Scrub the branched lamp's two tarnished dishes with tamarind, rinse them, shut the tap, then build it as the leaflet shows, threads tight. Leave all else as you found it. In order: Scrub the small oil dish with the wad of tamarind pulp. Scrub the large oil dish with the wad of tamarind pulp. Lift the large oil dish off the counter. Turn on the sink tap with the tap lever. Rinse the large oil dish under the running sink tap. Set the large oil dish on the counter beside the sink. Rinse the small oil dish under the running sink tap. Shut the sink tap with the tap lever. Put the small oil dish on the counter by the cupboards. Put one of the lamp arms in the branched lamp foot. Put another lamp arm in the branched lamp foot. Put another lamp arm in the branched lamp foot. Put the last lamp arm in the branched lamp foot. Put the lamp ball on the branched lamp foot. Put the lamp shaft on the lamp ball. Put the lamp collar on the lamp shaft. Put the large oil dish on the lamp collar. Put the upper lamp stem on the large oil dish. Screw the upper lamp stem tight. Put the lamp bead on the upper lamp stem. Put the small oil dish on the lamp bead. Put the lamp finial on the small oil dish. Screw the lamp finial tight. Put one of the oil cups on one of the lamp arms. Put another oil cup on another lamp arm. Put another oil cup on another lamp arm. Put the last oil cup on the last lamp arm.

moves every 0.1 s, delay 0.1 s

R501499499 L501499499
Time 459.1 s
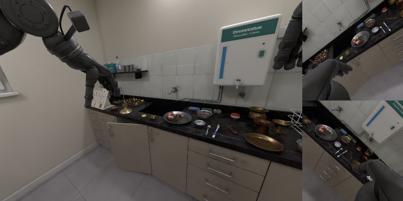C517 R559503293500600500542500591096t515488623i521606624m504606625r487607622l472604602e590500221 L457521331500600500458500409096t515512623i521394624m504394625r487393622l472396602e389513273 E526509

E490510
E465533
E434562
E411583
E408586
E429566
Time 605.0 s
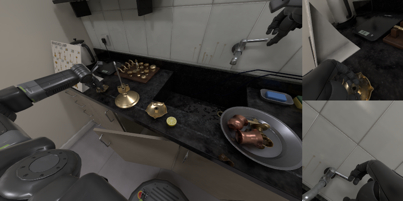C546 R604536356521586546537450578035t515522625i524571625m506572625r490541566l479539560e608542247 L401608387520596519571499430016t514470624i525440626m507437625r490457556l478458551e375549289 E530538

Lt500501500
Lt500501500i500498500m501498500
Lt500501500i500498500m500498500
Lt501505500i500493500m500494500r500501501l500501501
Lt501505500m499494500r500500503
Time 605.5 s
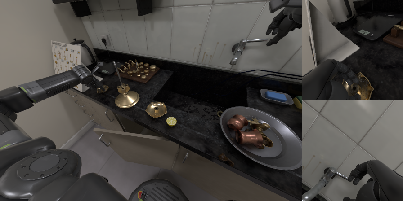C546 R604536356521586546537450578035t515522625i524571625m506572625r490541566l479539560e608542248 L401607387520596520571500430023t514473624i525436626m507434625r490457556l478459551e375549289 E530538

Lt501503500i499495500m499494500r500501504l501502505
Lr500501503l501501504
Lm499497500r500503504
Lr500502504l501501503
hold
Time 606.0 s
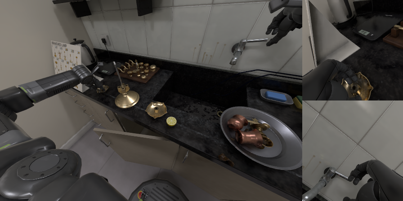C546 R604536356521586546537450578035t515522625i524571625m506572625r490541566l479539560e608542248 L401607387520596520571500430031t514476624i524431626m506429625r490460562l479461556e375549289 E530538

Lm500499501r500500502l500501503
Lr500500502
Lr500500502
R502499493t500505500i500496500m500495500 L500493498l500499501
R506499482 L499483498
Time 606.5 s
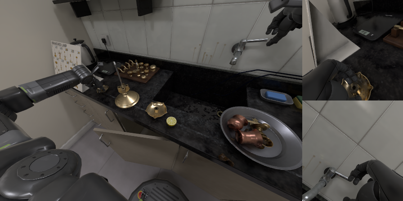C546 R604536356521586546537450578033t515523625i524570625m506571625r490541566l479539560e609542247 L401607387519596520571500430031t514476624i524431626m506429625r490460566l478461559e375549289 E530538

R511499469t500505500m500495500 L496476491m500501500
R516498457t500504500i500496500m500496500 L489477478m500503500
R517498451t500503499i500499500m500499500r500500499e523504461 L482485465e488477467
R517499450t500510497i499496499m500496498r500500498l500501498e521504460 L477492457
R514499457t500501500i500501500m500499500r499500500l500501500e516502465 L475497455
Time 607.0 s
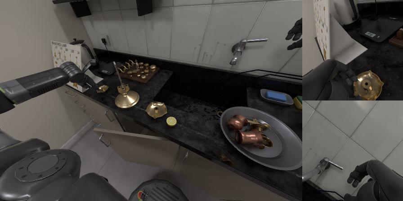C546 R610536337521586546537449578019t515531623i524565625m506565625r490541565l479539559e619545231 L395599376519596520571500430030t514476624i524431626m506431626r490460566l478461559e371541277 E530538

R511500467t500505499i499497500m500497499r500500499l500500499 L474499454
R507499480t501509498i499495499m500495499r500500497l500500498 L475499455
R503499490t500497501i500500501m500501501r500500501l500500501 L476499456
Ri501502501 L479499462
Rr500500502l500500502 L484499470
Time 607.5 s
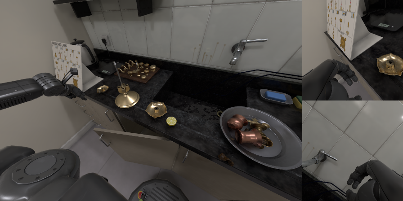C546 R613536328521586546537449578016t515533624i523564625m506563625r490540566l478539559e622546224 L383599355520596520571500430030t514476624i524431626m506431626r490460566l478461559e370529256 E530538

Rl501500500 L490499481
L496499491
hold
hold
hold
